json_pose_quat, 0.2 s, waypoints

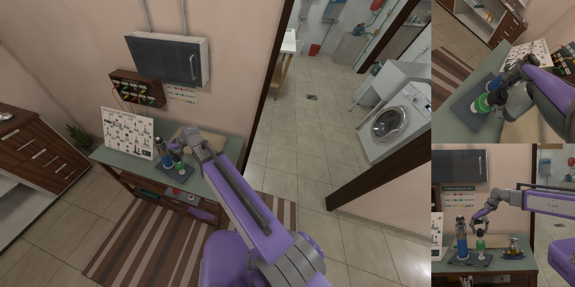R 503 429 199, 1 -1 -100, 27 96 -1, 45, tips 15 17 122, 24 77 123, 6 77 123, -8 32 78, -18 33 70. Base. Head 4 49. Camera 33 178 863, 65 4 -76, 7 -100 0
{"arm": {"position": [0.503, 0.429, 0.199], "rotation": [0.006, 0.138, 0.990, -0.005], "gripper": 0.045, "thumb": [0.015, 0.017, 0.122], "index": [0.024, 0.077, 0.123], "middle": [0.006, 0.077, 0.123], "ring": [-0.008, 0.032, 0.078], "little": [-0.018, 0.033, 0.070]}, "base": [0.000, 0.000, 0.000], "head": [0.068, 0.856]}

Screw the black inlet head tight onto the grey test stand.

{"arm": {"position": [0.504, 0.429, 0.199], "rotation": [0.002, -0.010, 1.000, -0.002], "gripper": 0.036, "thumb": [0.015, 0.022, 0.122], "index": [0.024, 0.071, 0.123], "middle": [0.006, 0.073, 0.123], "little": [-0.018, 0.032, 0.070]}}
